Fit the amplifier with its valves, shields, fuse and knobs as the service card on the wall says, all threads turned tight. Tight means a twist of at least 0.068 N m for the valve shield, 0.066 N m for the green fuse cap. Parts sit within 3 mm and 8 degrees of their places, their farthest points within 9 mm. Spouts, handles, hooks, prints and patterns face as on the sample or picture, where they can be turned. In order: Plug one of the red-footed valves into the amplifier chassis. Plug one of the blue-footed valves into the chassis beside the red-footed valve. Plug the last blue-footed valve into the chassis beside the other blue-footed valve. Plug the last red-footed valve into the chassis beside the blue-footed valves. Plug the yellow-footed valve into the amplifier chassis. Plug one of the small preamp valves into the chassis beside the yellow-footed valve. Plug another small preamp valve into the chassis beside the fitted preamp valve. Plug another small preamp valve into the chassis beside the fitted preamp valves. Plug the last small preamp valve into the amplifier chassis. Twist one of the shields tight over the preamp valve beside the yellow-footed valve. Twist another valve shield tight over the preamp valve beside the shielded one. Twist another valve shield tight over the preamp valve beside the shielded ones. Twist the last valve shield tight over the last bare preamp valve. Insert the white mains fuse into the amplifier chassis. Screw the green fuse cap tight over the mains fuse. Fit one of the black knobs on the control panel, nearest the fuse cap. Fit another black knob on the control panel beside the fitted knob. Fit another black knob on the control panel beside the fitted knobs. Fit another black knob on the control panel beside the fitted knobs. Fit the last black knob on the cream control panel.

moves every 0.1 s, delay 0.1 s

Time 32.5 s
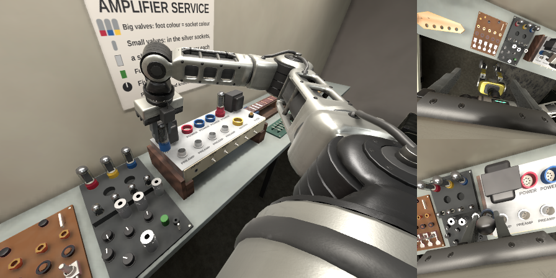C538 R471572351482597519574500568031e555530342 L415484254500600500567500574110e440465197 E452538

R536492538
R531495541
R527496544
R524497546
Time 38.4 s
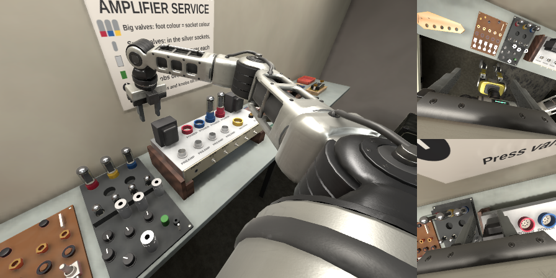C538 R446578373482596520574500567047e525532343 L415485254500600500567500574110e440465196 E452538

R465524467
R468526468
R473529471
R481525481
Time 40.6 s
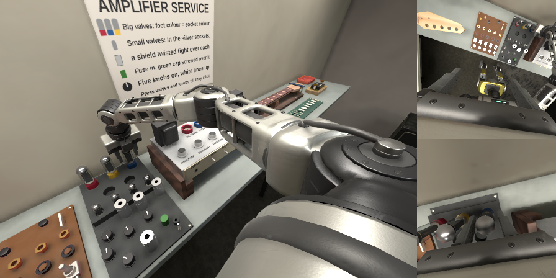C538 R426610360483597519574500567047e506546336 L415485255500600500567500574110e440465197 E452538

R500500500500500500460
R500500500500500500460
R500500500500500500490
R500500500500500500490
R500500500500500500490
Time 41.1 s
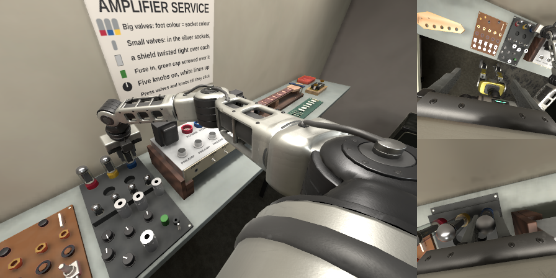C538 R426610360483597519574500567031e506546336 L415485254500600500567500574110e440465197 E452538

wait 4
R500492500
R501482501
R502470503
R505461507
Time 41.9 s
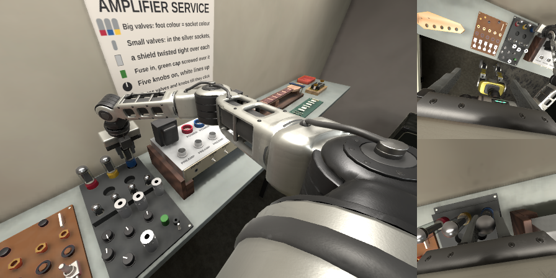C538 R426603360483597519574500567031e507543337 L415485254500600500567500574110e440465197 E452538

R513458516
R520461524
R527467529e521484510
R532472530e524485509
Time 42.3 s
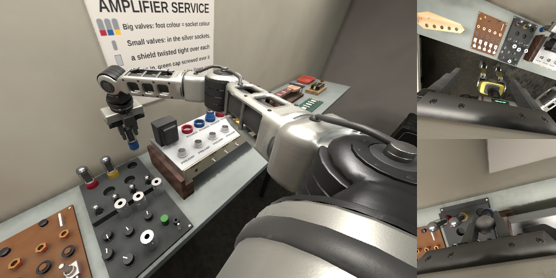C538 R434586370483597519574500567031e514536340 L415485255500600500567500574110e440465197 E452538

R536478530e528490508
R540483529e532492507
R542487528
R544488526
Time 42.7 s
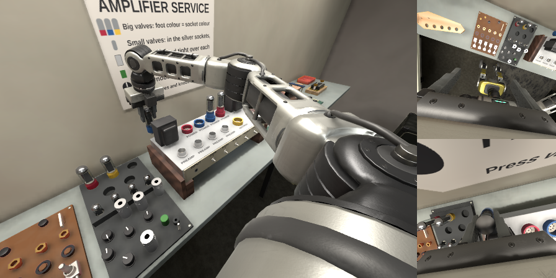C538 R451577382483597519574500567031e527531344 L415484254500600500567500574110e440465197 E452538

R545487523
R547487519
R549488514
R550489510
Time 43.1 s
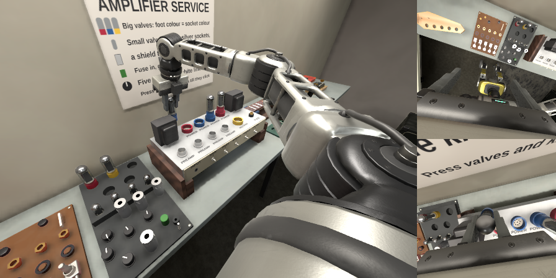C538 R472572390483597519574500567031e543531344 L415484255500600500567500574110e440465197 E452538

R549492508
R546496507
R532503505
R518509502e515499496
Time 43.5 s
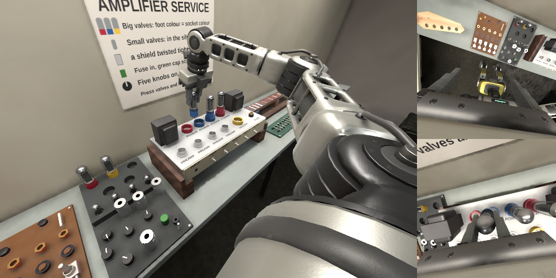C538 R491570393482597519574500567031e558532342 L415484254500600500567500574110e440465197 E452538

R507507501e507499498
hold
hold
hold
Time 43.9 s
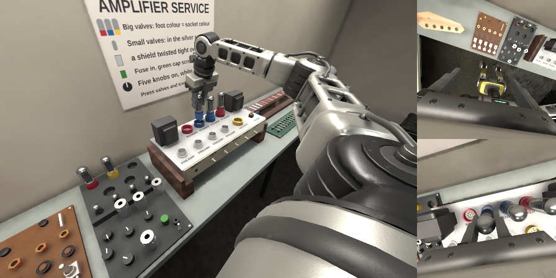C538 R493573394483597519574500567031e560532341 L415485254500600500567500574110e440465197 E452538

R499505500
R499509499
R500512499
R500512500
R500512501
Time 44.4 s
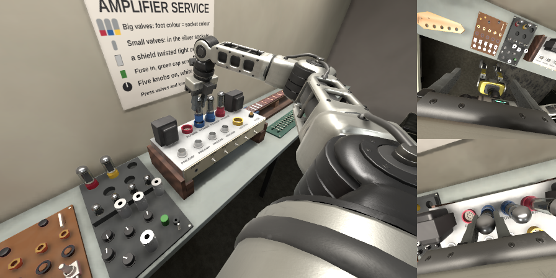C538 R492577393483597519574500567031e560534341 L415485254500600500567500574110e440465197 E452538

R500513501
R499514501
R499519501
R499519502
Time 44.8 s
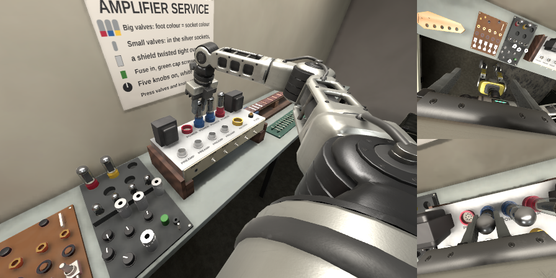C537 R492579394483597519574500567032e559534342 L415485254500600501567500574110e440465197 E452538

hold
hold
R499512501
R500505500
R500501500
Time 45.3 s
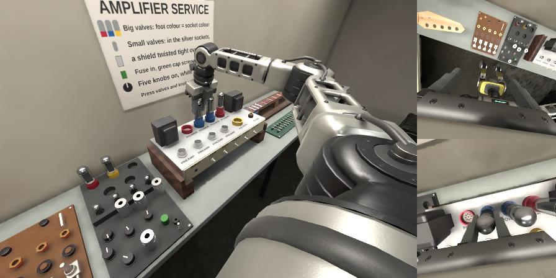C537 R492579394483597519574500567031e560534342 L415485254500600501567500574110e440465197 E452538

R500499500500500500500
R500498500
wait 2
R500498500500500500510
hold
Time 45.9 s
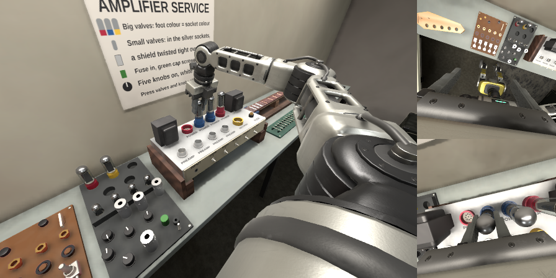C538 R493579394483597519574500567040e560534341 L415485254500600500567500574110e440465197 E452538

hold
hold
hold
hold
R502492498
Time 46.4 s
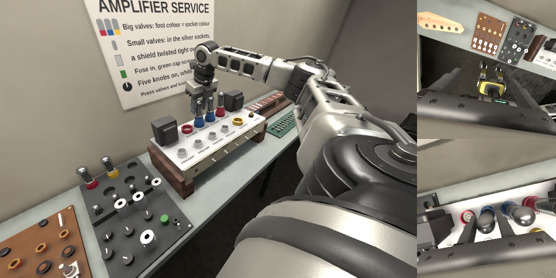C538 R493578394483597519574500567041e560534341 L415485255500600500567500574110e440465197 E452538

R503482496
R505470494
R506464492
R501467490
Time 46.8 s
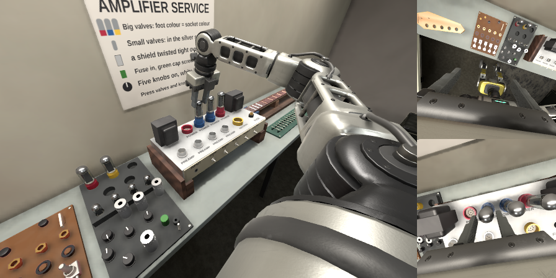C538 R494567391483597519574500567041e561532341 L415485254500600500567500574110e440465197 E452538

R492477486500500500506e497489500
R476489479e491492502
R463499472501500501500
R455507469
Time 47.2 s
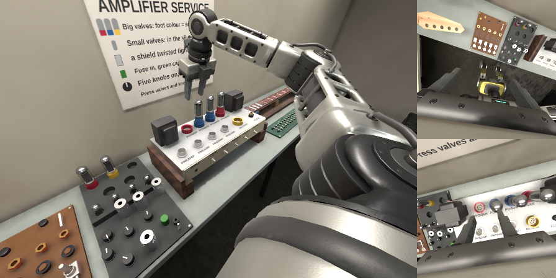C538 R485561382482596520574500567047e558529342 L415485255500600500567500574110e440465197 E452538

R454510470
R454511470501500501500
R455511470
R455512470501500501500e468497502
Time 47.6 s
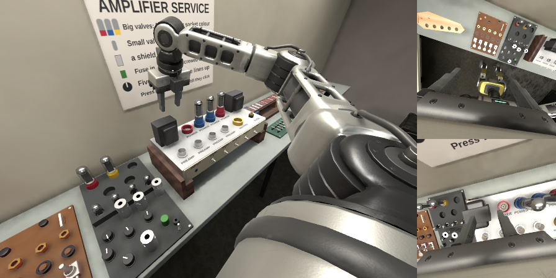C538 R465565369481596521574500567047e545529344 L415485254500600500567500574110e440465197 E452538

R454512470e463499501
R455513471501500501500e462501499
R456515471
R456517471501499501500
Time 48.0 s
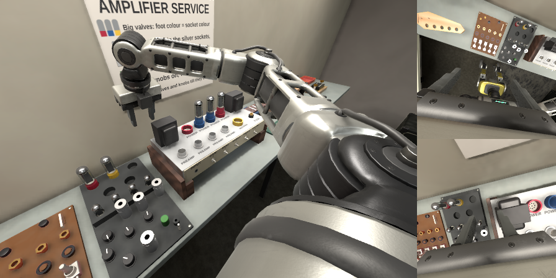C538 R446571356480595523574499567047e528529344 L415485254500600500567500574110e440465197 E452538

R456518472501499502500
R456520472
R457520472
R457520472501500501500e460507483
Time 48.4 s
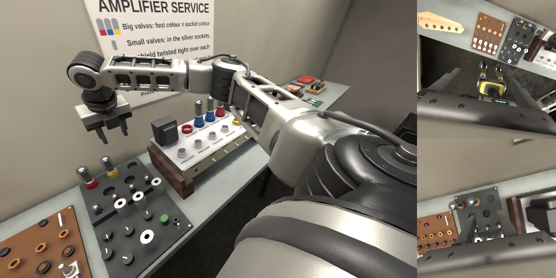C538 R426579344479595523574500567047e509533339 L415485254500600500567500574110e440465197 E452538

R457521473e459506479
R458523475501500501500e460510475
R461525479501500501500e465511475
R472523487
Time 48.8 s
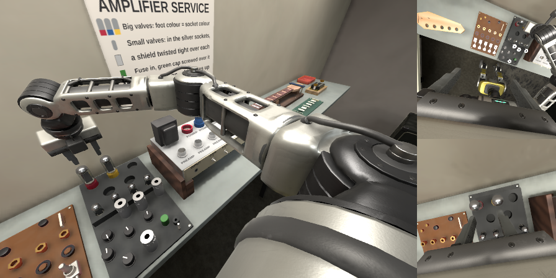C538 R408589333478594525574500567047e492536329 L415484254500600500567500574110e440465197 E452538

R484518496501500501500
R494510500
R499503500500499501500
hold
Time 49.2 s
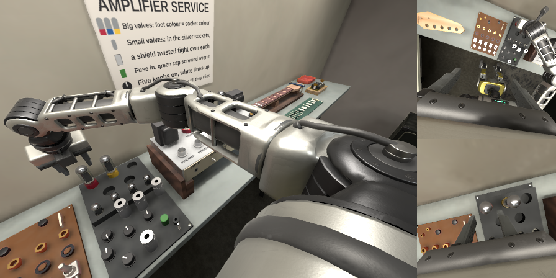C538 R404594332477594525574500568047e488539325 L415484255500600500567500574110e440465197 E452538

hold
R497508504
R495518507500501500500
R493526508
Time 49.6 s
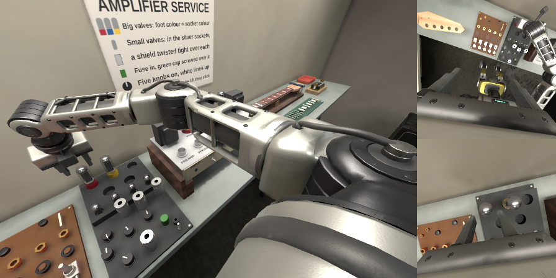C538 R403598333477594525574500567047e487541324 L415484254500600500567500574110e440465197 E452538

R493527507
R494523506
R496517505
R498511503
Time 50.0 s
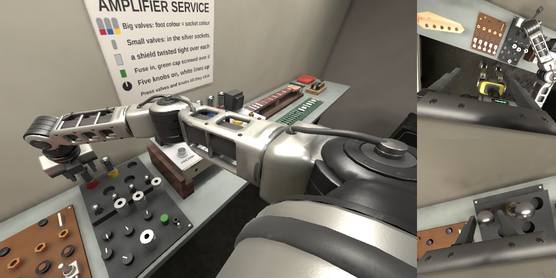C538 R400608336477594525574500567047e484546321 L415484254500600500567500574110e440465197 E452538

R498506501
hold
R500501501
R500500501500500501460
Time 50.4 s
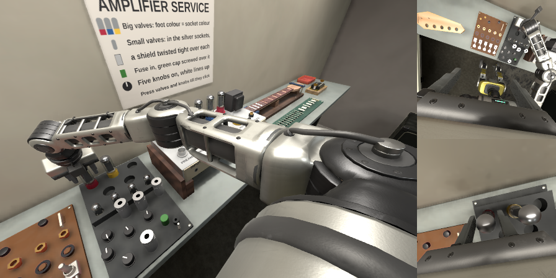C538 R400609336477594525574500567047e484547320 L415484254500600500567500574110e440465197 E452538

R500500501500500501460
R500500500500500500460
R500500499500500500490
R500500499500500500490
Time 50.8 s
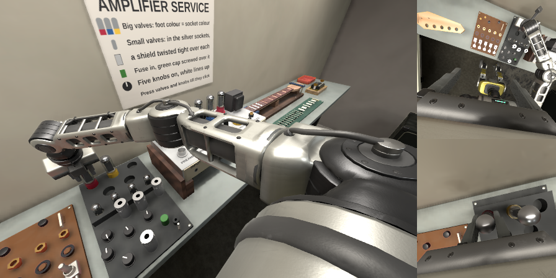C538 R400609336476594525574501567031e484547320 L415484254500600500567500574110e440465197 E452538

R500500500500500500490
hold
R500500500
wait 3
R500491500
R501481500
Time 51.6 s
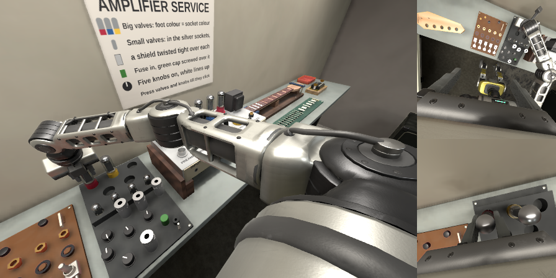C538 R400608336476594525574500567031e484547320 L415484254500600500567500574110e440465197 E452538

R503473500
R507469500e509480511
R523469500e523480523
R539472501
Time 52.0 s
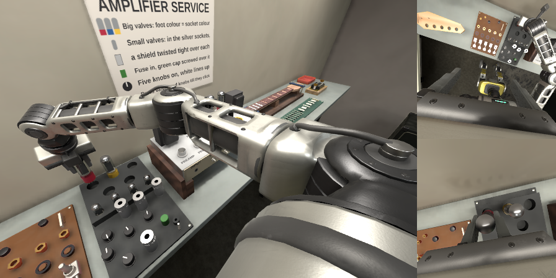C538 R405596336476594526574500567031e490540327 L415485254500600500567500574110e440465197 E452538

R547477509
R546480517
R541482528
R535483537e535490515
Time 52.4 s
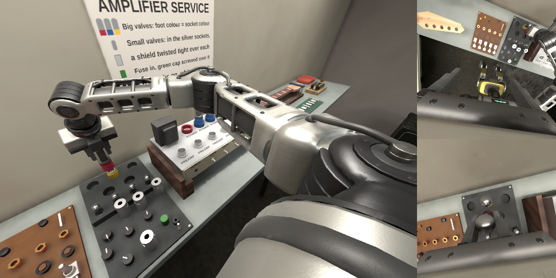C538 R424587343476594526574501567031e509536338 L415485254500600500567500574110e440465197 E452538

R531483542
R529484544
R528484545
R528484544
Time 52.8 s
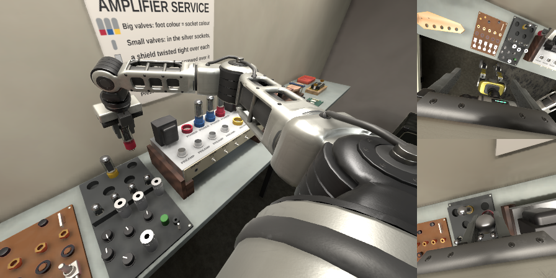C538 R437579362476594525574501567031e522533343 L415484254500600500567500574110e440465197 E452538

R529485543
R532487542e523493503
R536488539
R539488535
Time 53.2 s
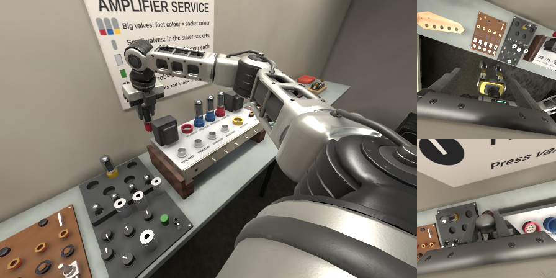C538 R451573380476594525574501567031e532531344 L415484254500600500567500574110e440465197 E452538

R543489527
R546491516
R548494500
R546499489
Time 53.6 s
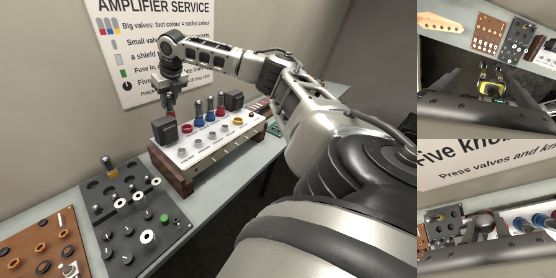C538 R471569387476594525574501567031e548531344 L415484255500600500567500574110e440465197 E452538

R533506488500500499500
R518510491
R507508496e508500498
Re503497499
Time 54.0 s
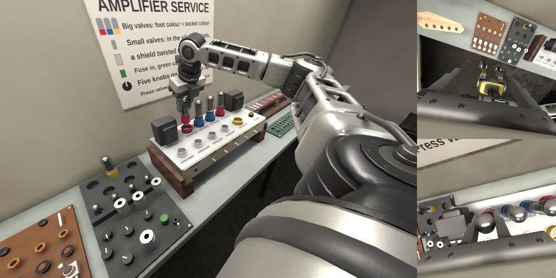C538 R480572383477594526574500567031e559533341 L415485255500600500567500574110e440465197 E452538

hold
hold
R499505500
R499510500
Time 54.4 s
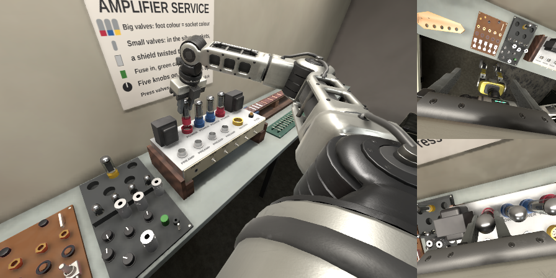C538 R480573383477594525574500567031e559533341 L415485254500600500567500574110e440465197 E452538

R500512500
R501511500501501501500
R500512500
R499513500500500500500
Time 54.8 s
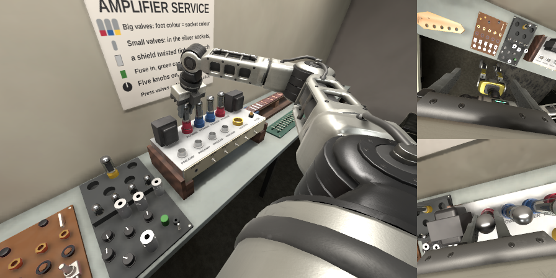C538 R480579383476594526575500567031e560534341 L415485254500600500567500574110e440465197 E452538

R498513501
R498518502
R498519502
hold
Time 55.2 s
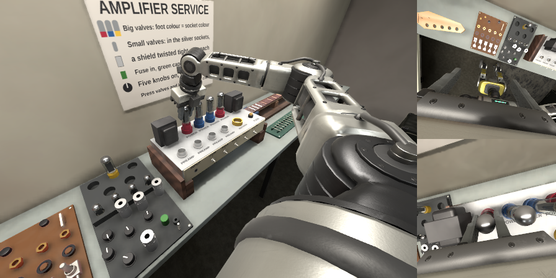C537 R480579384477594526575500567031e559535342 L415485254500600501567500574110e440465197 E452538

hold
R499511501
R500505500
R500501500
R500499500
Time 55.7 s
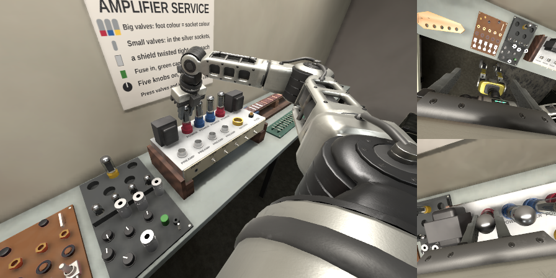C538 R480579383477594526575500567031e560534341 L415485254500600500567500574110e440465197 E452538

R500498500
hold
hold
R500498499500500500510
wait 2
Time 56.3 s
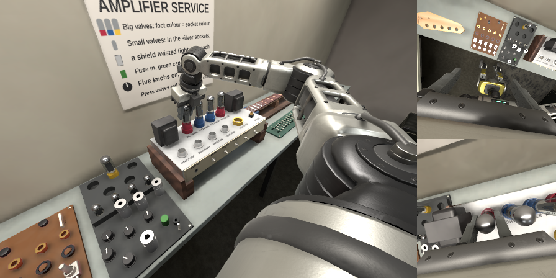C538 R480578383477594526575500567041e560534341 L415485255500600500567500574110e440465197 E452538

hold
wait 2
R502493498
R504484496
R507472493
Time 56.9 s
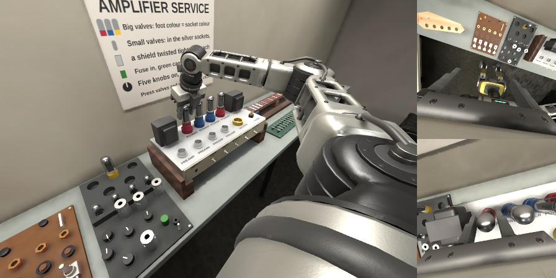C538 R481576382477594526574500567041e560534341 L415485254500600500567500574110e440465197 E452538

R508466490
R504470489
R496480488
R480493483499499499500e485493504
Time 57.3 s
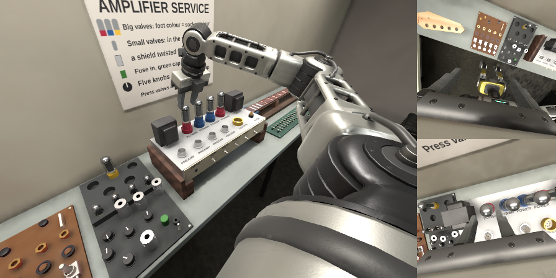C538 R483564378477594526575500567041e561531341 L415485254500600500567500574110e440465197 E452538

R466502478498500499506e473494507
R457508476499500499500e464497508
R455511476499500499500e460499507
R454512476499500499500e460497504
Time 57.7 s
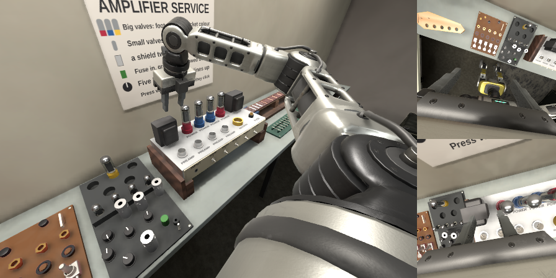C538 R468565369478594525574500567047e547529344 L415485255500600500567500574110e440465196 E452538

R454512476499500499500e457499502
R454513476499500499500e456500499
R455516477498499499500e457504497
R457520478e457506494
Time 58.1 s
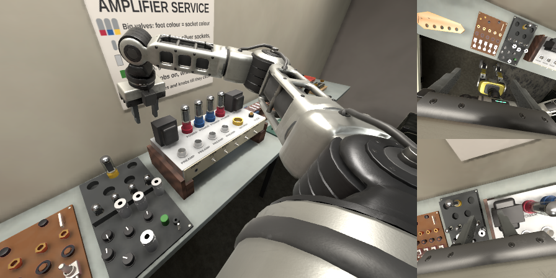C538 R448570359480595523574500567047e528529344 L415484254500600500567500574110e440465197 E452538

R458524479499500499500 Le500499499
R458526481499500499500
R459527481
R462531483499500499500
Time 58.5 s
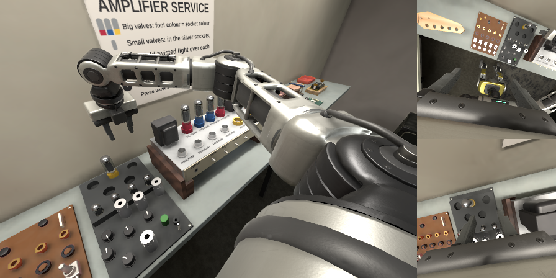C538 R429581350482596521574500567047e509533339 L415485255500600500567500574110e440465197 E452538

R465531486
R476526492499500500500
R487519497499499500500
R496510501
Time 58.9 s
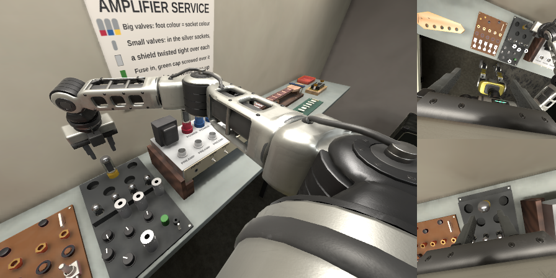C538 R417593345483597519574500567047e498538333 L415485254500600500567500574110e440465197 E452538

hold
R500500501
R500500500
R500502500
